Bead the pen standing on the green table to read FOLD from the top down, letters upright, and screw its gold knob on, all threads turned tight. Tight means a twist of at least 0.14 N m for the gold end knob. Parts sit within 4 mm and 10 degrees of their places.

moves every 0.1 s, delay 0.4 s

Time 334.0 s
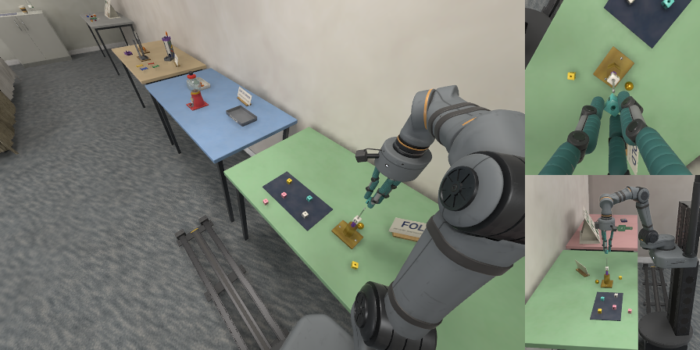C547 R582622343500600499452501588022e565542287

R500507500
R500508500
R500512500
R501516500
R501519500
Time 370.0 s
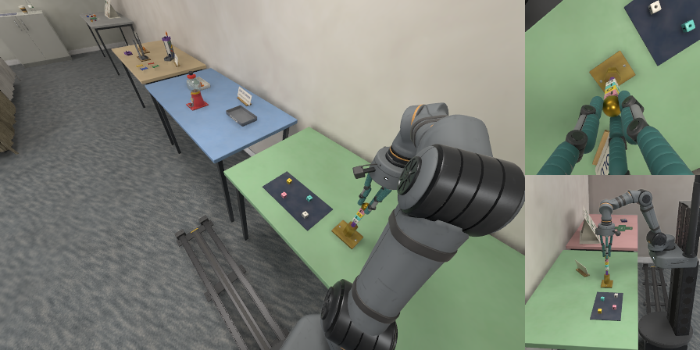C547 R581630344500600500433500575024e556545293

R500501500500554500500
R500501500500555500500
R500501500500554500500
R500501501499554500500
R500501501499554500500
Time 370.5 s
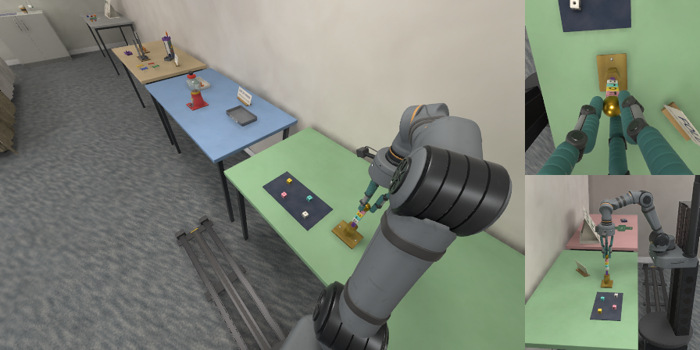C547 R581630344500600500530500595024e553546293

R500501500500554500500
R500501500500554499500
R500501500500554500500
R500501500500547500500
R500501500500536500500
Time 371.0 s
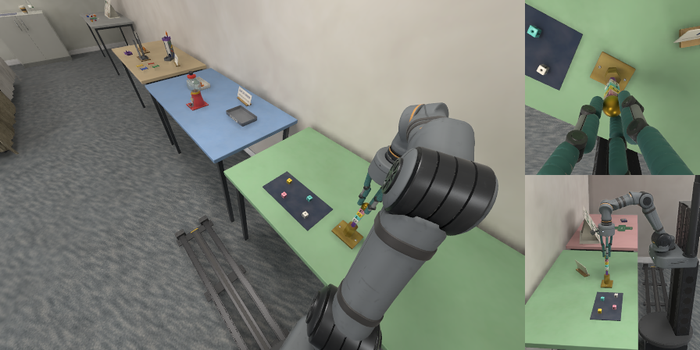C547 R581630344500600500597500523024e552547294

R500501501500521500500
hold
hold
hold
R500501500500502500510
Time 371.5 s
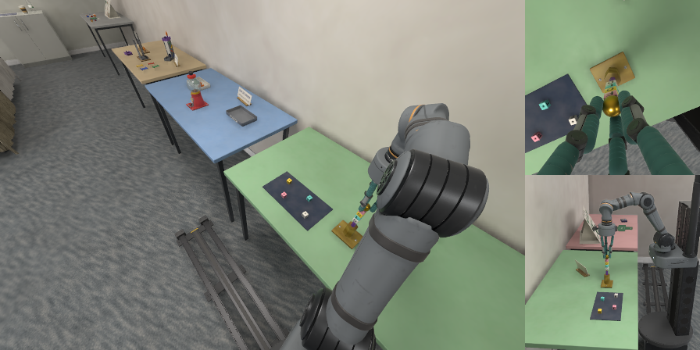C547 R581630344500600500579500438024e551548294

hold
R500501500500489500500e499503501
R500500500500472500500
R500500500500458500500
R501500501500449500500
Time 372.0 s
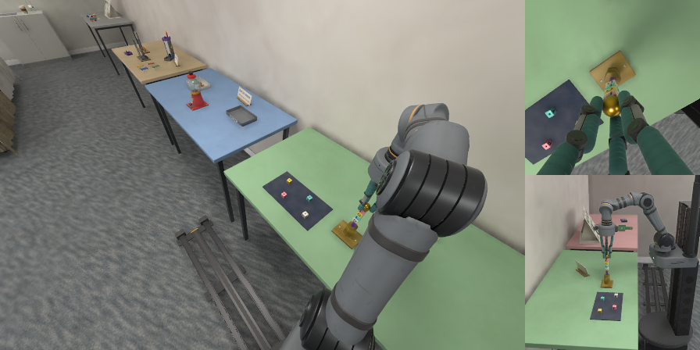C547 R581630344500600500573500431028e551548294

R501500500500446500500
R500499500500446500500
R499499500500446500500
R500500500500446500500
R500500500500446500500
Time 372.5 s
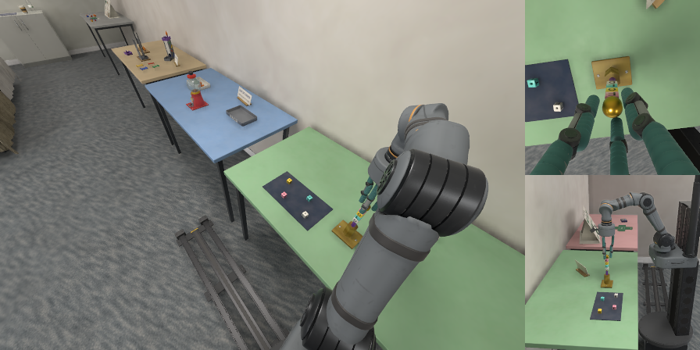C547 R581630344500600500598500482034e551548294

R500500500500446501500
R500500500500445501500
R501500500500445500500
R500500500500446500500e501499500
R500500500500446501500
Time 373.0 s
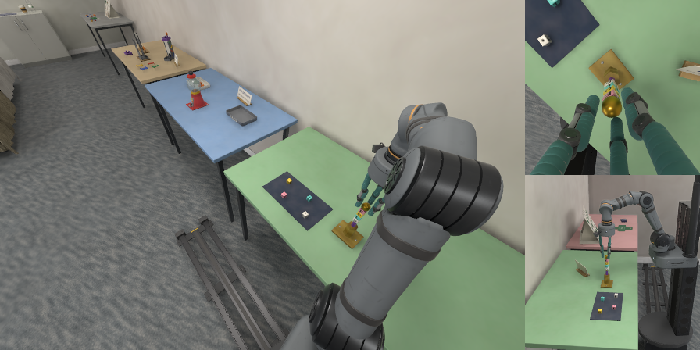C547 R581630344501600500566500575034e553546293

R500500500500446501500
R501500500500445500500
R500500500500446500500
R499500500500446500500
R500500500500446500500
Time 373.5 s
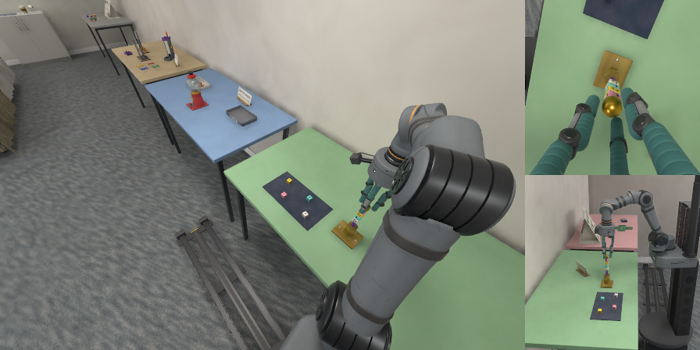C547 R581630344500600500469500595034e555545293

R501500500500446500500
R500500500500446501500
R500500500500446501500e504499500
R500500500500445500500
R499500500500446500500
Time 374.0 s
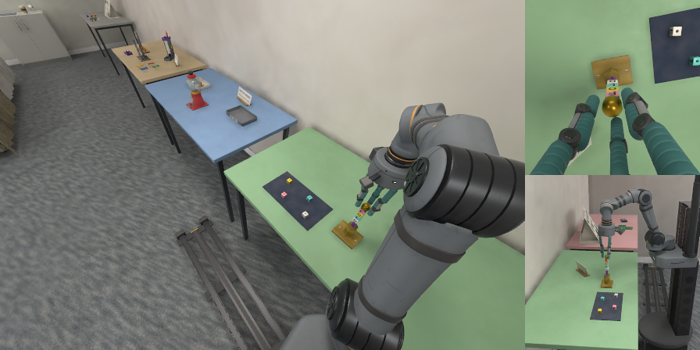C547 R581630344501600500402500522034e557544291

R500500500500446500500
R500500500500446500500
R500500500500446500500
R500500500500447500500
R500500500500453500500
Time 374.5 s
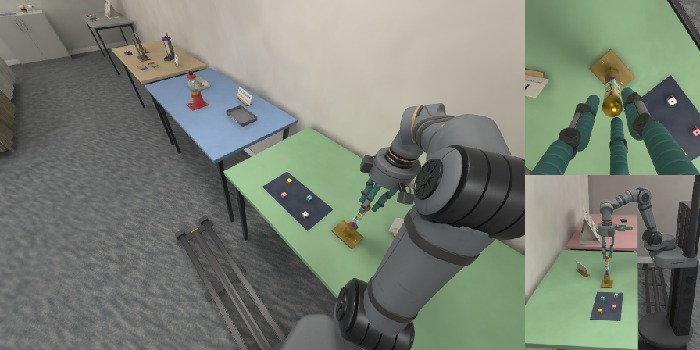C547 R581630344500600500431500428034e560543291

R500500500500463500483
R500500500500476500500
hold
R500500500500511500500
R500500500500529500500
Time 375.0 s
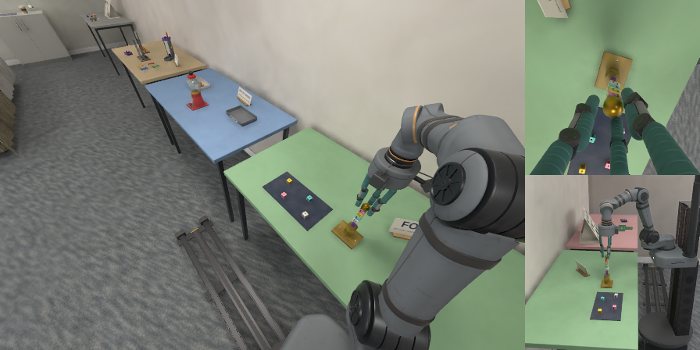C547 R581630344500600500522500402034e564543289

R500500500500542500500e492501503
R500500500500551500504
R500500500500554500500
R500500500500554500500
R500500501500554500500
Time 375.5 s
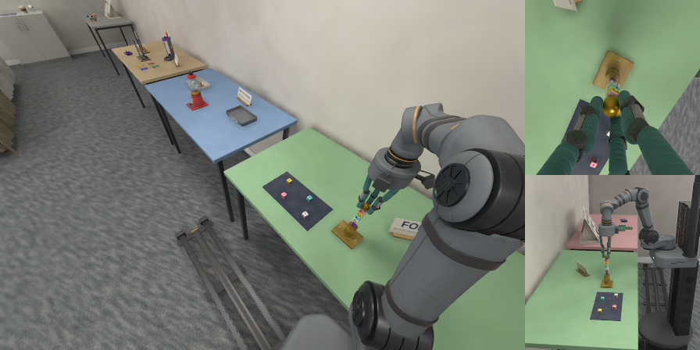C547 R581630344500600500523500403024e565543289

R500500501500555500500
R500500500500555500500
R500500500501554500500
R500500500501554500500e491502502
R500500501500554499500
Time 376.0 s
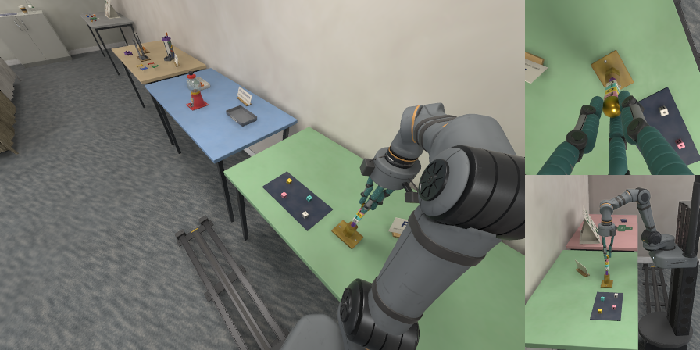C547 R581630344500600499431500428024e561543291

R500500500500554499500
R501500500500555499500
R501500500500554500500
R501500500500554499500
R500500500500555499500
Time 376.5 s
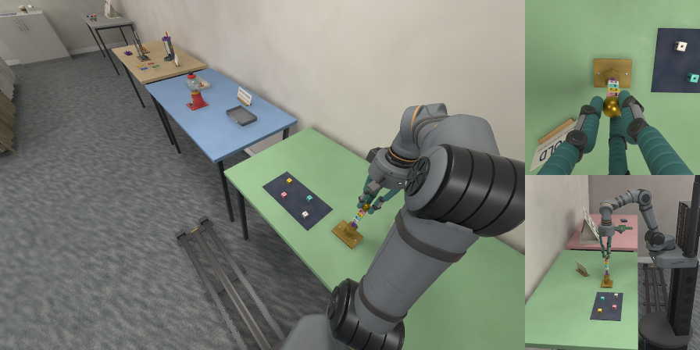C547 R581630344500600499403500523024e557544292

R500500500500554499500
R501500500500554499500
R501500500500554500500
R500500500500554500500
R500500500500554499500
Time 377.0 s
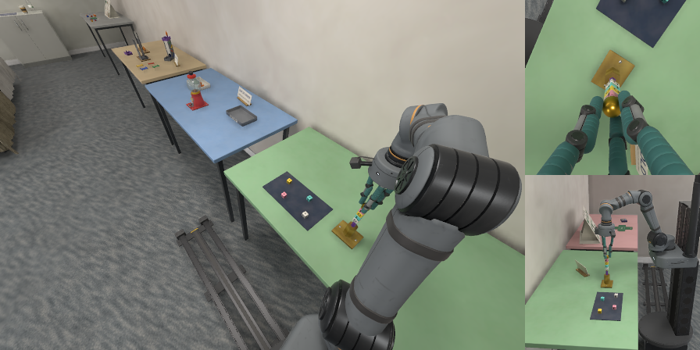C547 R581630344500600500469500595024e555545293

R500500500499554499500
R500500500500555500500
R500500500500555500500e495505502
R500500500500554500500
R499500500500554499500
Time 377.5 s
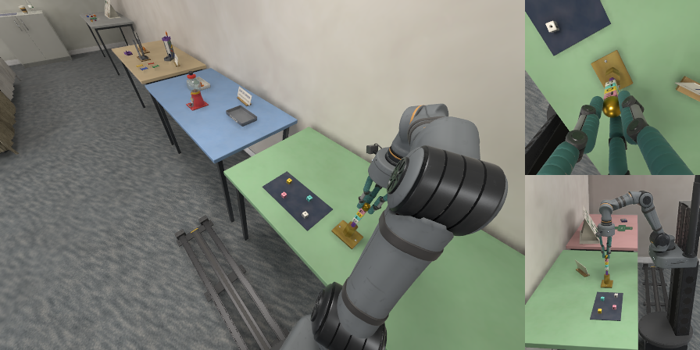C547 R581630344500600500566500575024e553546293

R500501500500553500500
R500500500500547500500
R500500500500537500500
R500500500500521500500
hold
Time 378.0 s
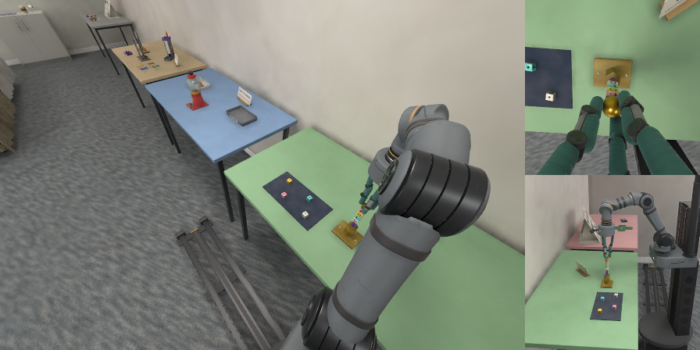C547 R581630344500600500598500483024e551548294

hold
R500500500500503500510
hold
R500500500500489500500
R500500501500472500500
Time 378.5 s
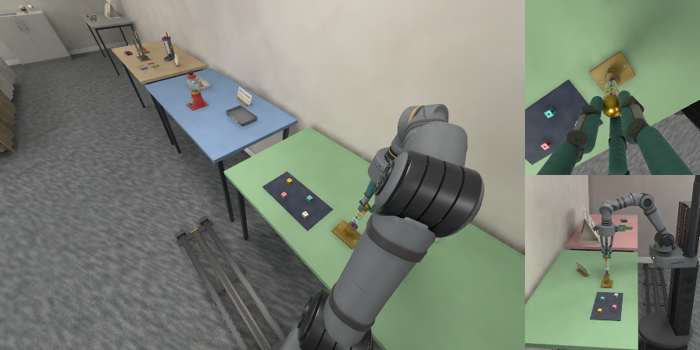C547 R581630344500600500574500433024e550549294

R500500500500458500500
R500501500500449500500
R500500500500446500500
R500500500500446500500
R500500500500446500500
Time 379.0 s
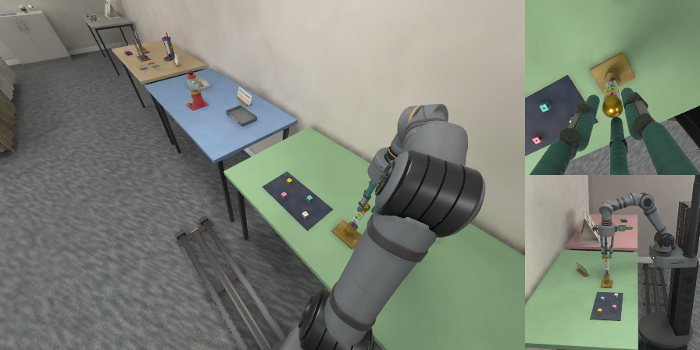C547 R581630344500600500585500447034e551549294

R500500500500445500500e502499500
R500500500500445501500
R500500500500446500500
R501500500500446500500
R500500500500446500500
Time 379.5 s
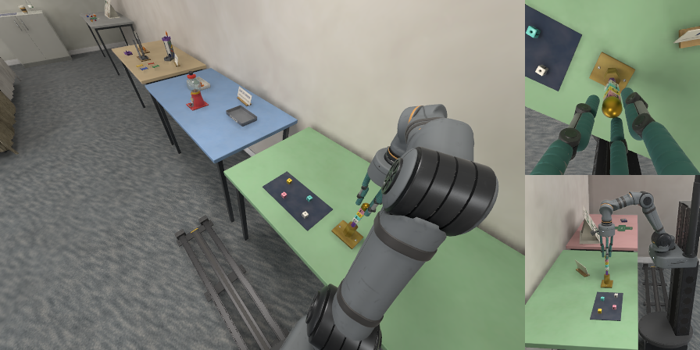C547 R581630344500600500591500542034e552547294

R500499500500446500500
R500500499499446500500
R500500500500446500500
R500500500500445501500e503499500
R500500500500445501500
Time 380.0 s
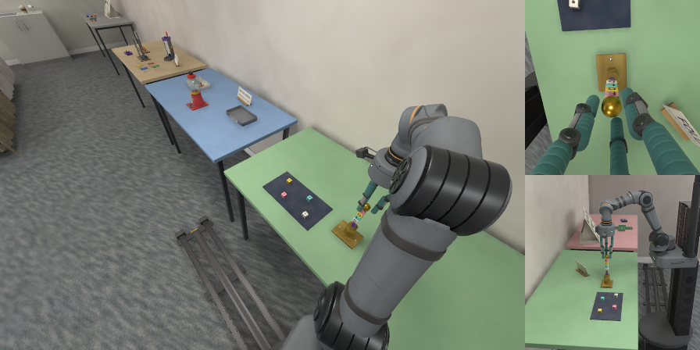C547 R581630344500600500510500600034e554545293

R500500500500446500500
R501500500500446500500
R500500500500446500500
R500500500500446500500
R500500500499446500500
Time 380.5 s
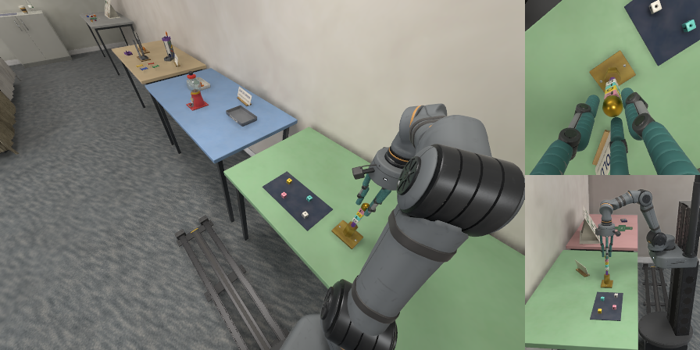C547 R581630344500600500420500559034e556544292

R500499501500445500500
R500500500500445501500
R500500500500446501500e505500499
R500500500500447500500
R499500500500446500500
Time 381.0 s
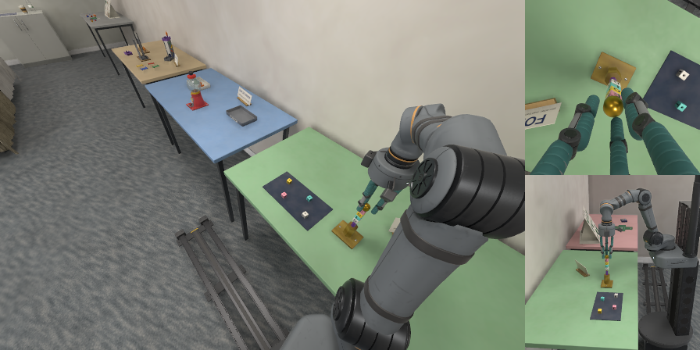C547 R581630344500600500412500452034e560543291

R500500500500447500500
R501500500500454500500
R500500500500463500483
R499500500500476500500
hold
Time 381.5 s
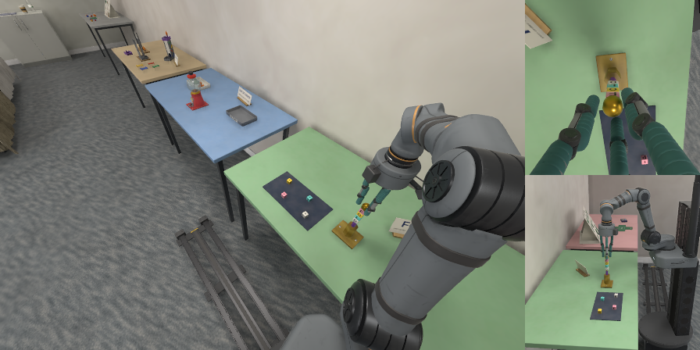C547 R581630344500600500486500401034e563543290

R500500500500510500500
R500500500500528500500
R500500500500542500500
R500500500500550500500
R500500500500553500504e490501504
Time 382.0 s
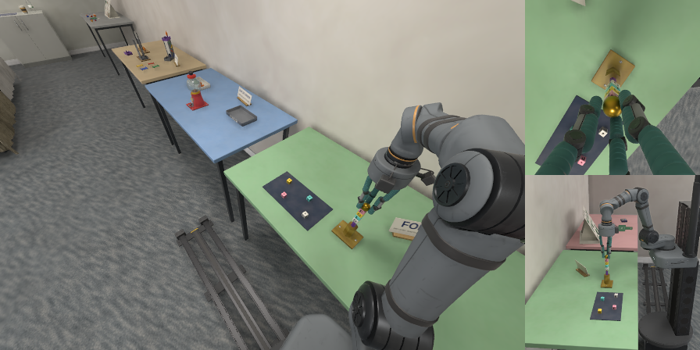C547 R581630344500600500540500408025e565543289

R500500500500553500500
R500500500500553500500
R501500500500553500500
R501500500500554500500
R500500500500554500500
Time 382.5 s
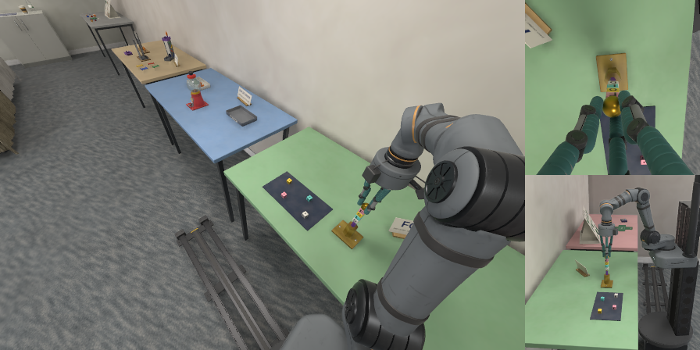C547 R581630344500600500467500406024e562543290

R500500500500553500500
R500501500500553500500
R500501500500553500500
R500501500500551500500
R500501500500545500500
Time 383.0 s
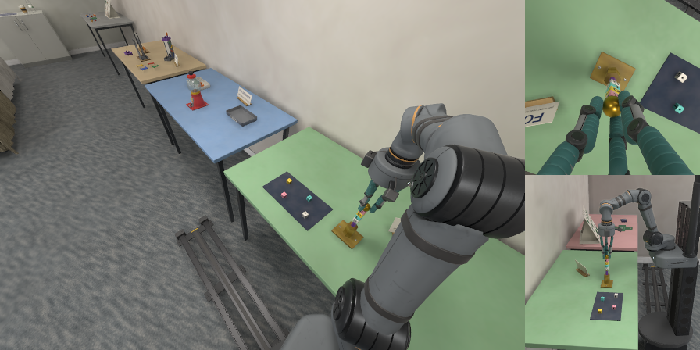C547 R581630344500600500402500479024e559543291

R500501500500536500500
R500501500500521500500
hold
hold
hold
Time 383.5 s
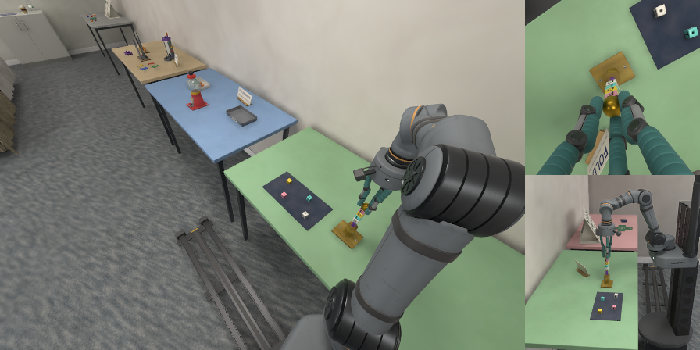C547 R581630344500600500426500567024e556544292

R500501500500514500500
R500501500500530500500e494503503
R500501501500542500500
R500501500500549499500
R500501500500552500500
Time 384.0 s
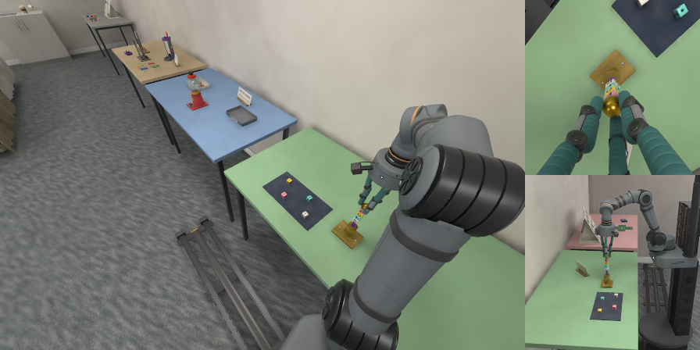C547 R581630344500600500440500580024e556544292

R501501500500554500500
R500501500500553500500
R500501500500553500500
R500501500500554500500
R500501500500554500500
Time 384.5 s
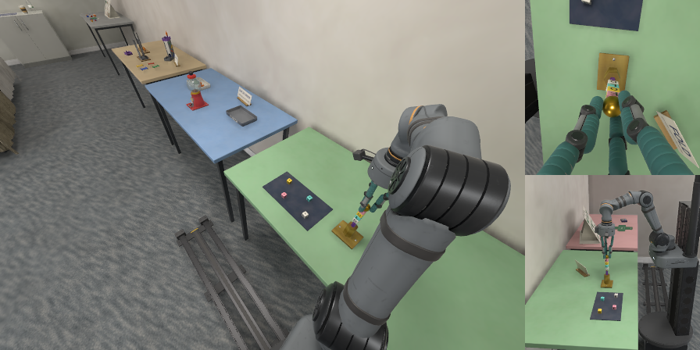C547 R581630344500600500514500599024e553546293

R500501500500553500500
R500501500500553500500
R500501501500553500500
R500501500500553500500
R500501500500547500500
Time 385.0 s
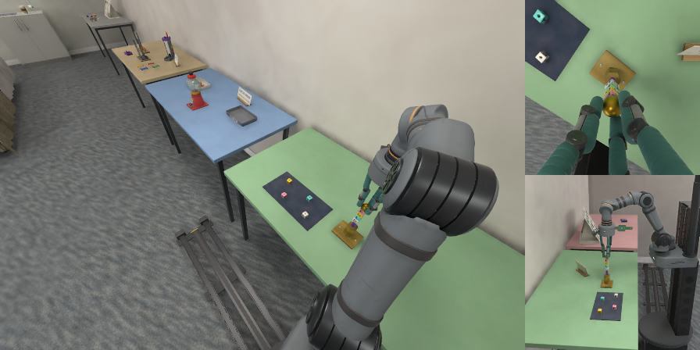C547 R581630344500600500591500540024e552547294

R500501500500537500500
R500501500500522500500
hold
hold
hold
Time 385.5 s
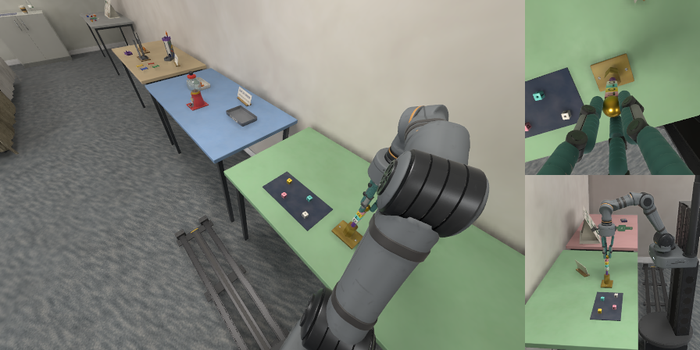C547 R581630344500600500586500449024e551548294

R500501500499504500510
hold
R500501500500492500500
R500500500500476500500e499502500
R500499500500464500500
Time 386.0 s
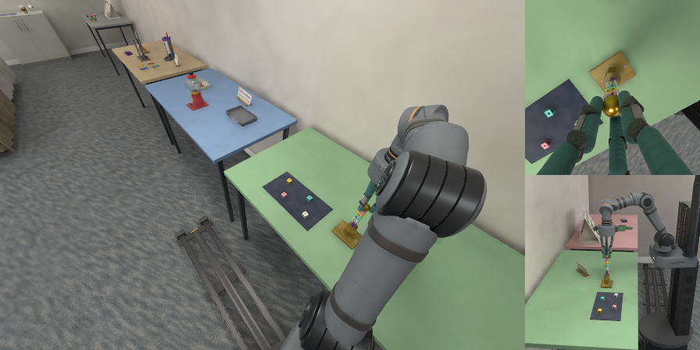C547 R581630344500600500574500433024e551549294

R500499500500458500500
R501499500500455500500
R500500500500455500500
R500500500500461500500
R500500500500469500483
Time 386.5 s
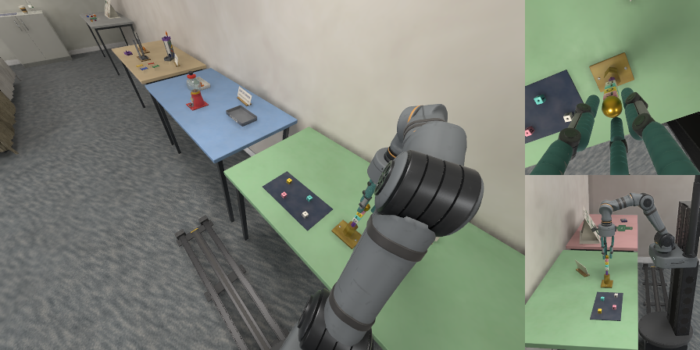C547 R581630344500600499591500458034e551549295

R500500500500479500500
hold
R500500500500507501500
R500500500500521501500
R500500501500532500500
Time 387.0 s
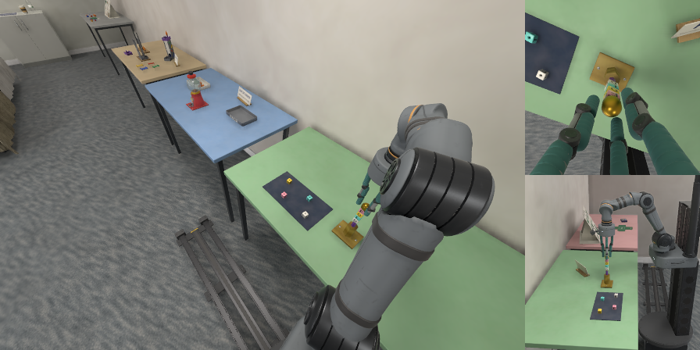C547 R581630344500600499595500531034e552547294

R500500500500538499500
R500501500501535500504
R500501500501529500500
R500501500500517500500
hold
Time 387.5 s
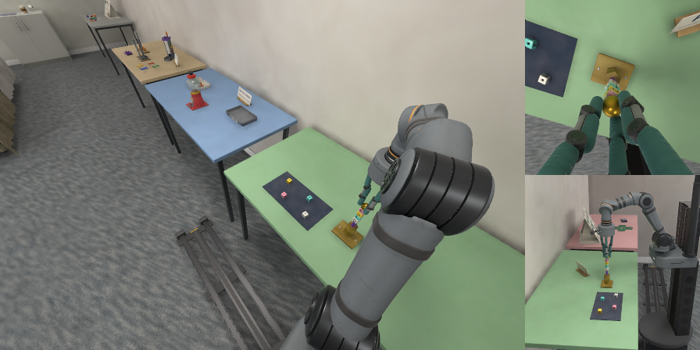C547 R581630344500600499599500512024e552548294

hold
hold
hold
R500501500500492500500
R500501500500484500529
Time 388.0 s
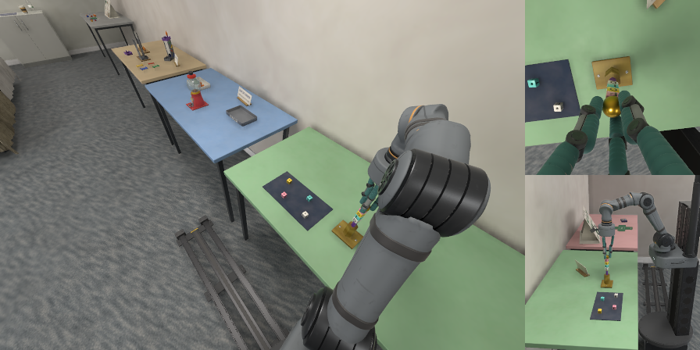C547 R581630344500600500596500472024e551548294

R500501500500486500500
R501500500500492500500
hold
R500498500
R500494500501499499500
R500488500503499499500
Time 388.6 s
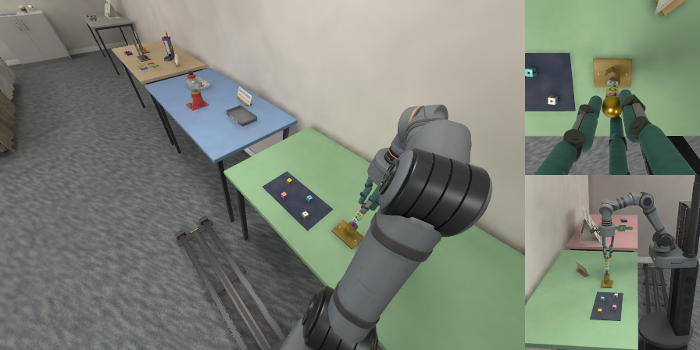C547 R581630344500600500599500487031e551548294

R499482499506500499500
R499478497509501498500
R498478494510500497500
R497478491510500497500
R496479488510500497500
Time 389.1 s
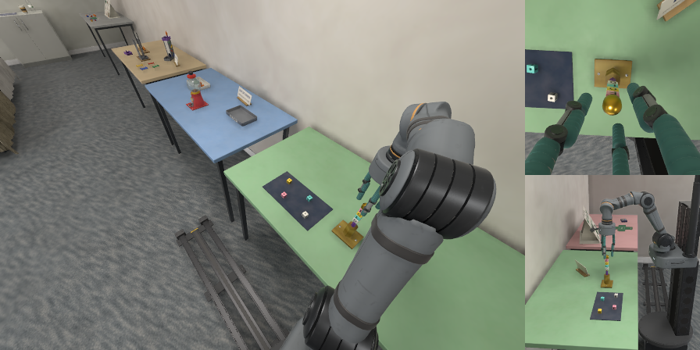C547 R581628344501600502600499491053e551547292

R496480484510500497500
R495481481510500498500
R494483480508500498500
R495488484504500498500
R497493490501500499500
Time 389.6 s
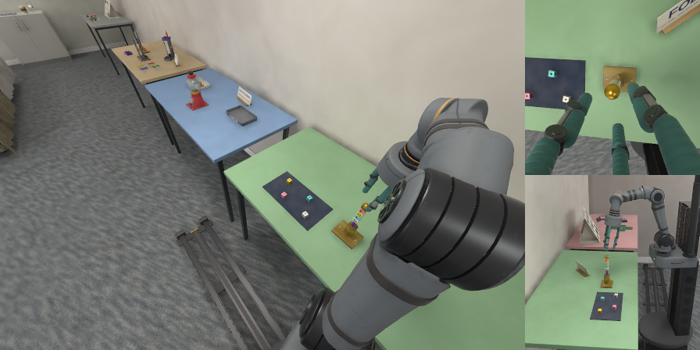C547 R580616340506598521599496490053e541541277

R499497495
hold
hold
hold
hold
